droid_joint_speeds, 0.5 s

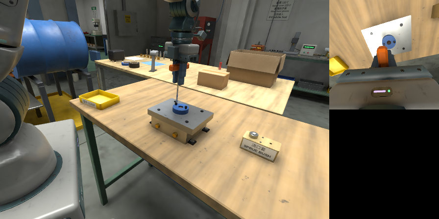R joints -2 18 13 105 -5 58 5, 517 99 183, 0 0 -100, 21 -98 0, 17. Torso joints 512. Base. Camera 215 -352 342, 43 78 -46, 88 -47 4

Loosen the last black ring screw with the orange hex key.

[-0.31, -0.01, -0.39, 0.00, 0.15, -0.01, 2.08, 1.00, 0.000, 0.000, 0.000, 0.000]
